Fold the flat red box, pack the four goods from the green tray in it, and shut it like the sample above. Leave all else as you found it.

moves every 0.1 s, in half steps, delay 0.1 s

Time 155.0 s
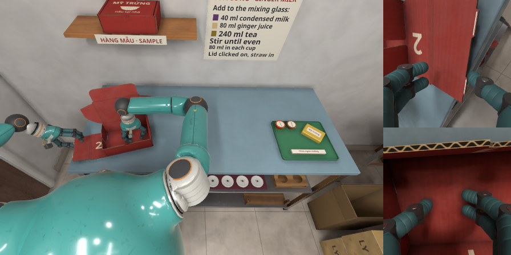C554 R431705377500600500404500473038t500472646i512527646m488527647e504640370 L360700368554583516420556477050t500535646i512467646m488467646e307643288

L511476506499502504500
L515470507498500506500
L518470508e503480516
L523474507t500499500
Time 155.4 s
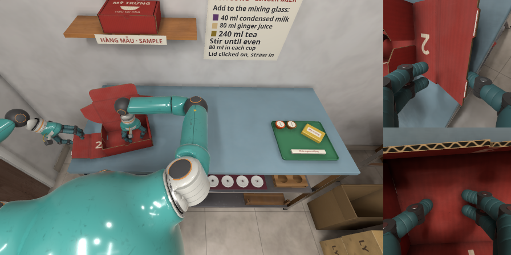C554 R431705377500600500404501473038t500472646i512527646m488527647e504640370 L362695368551585515418553476048t500533645i512467646m488467646e307640291

L522474509502500494500
Rt500500501 L524476510504502489500
Rm500498500 L524476510506500483500t500499500
L520480509505500478500t500500501
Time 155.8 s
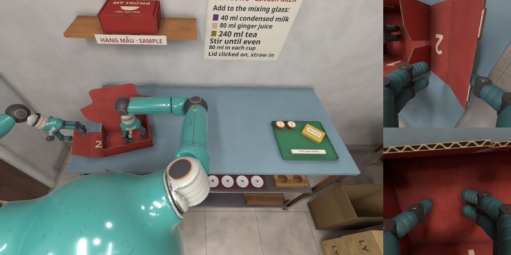C554 R431705377500600500404501473038t500472646i512527646m488527647e504640370 L368689370554583516420556477048t500533645i512467646m488467646e308639293

L492484499504500482500
L463490492502500488500
Rt500499500 L451508490502500494500t500499499
L455526490t500499499
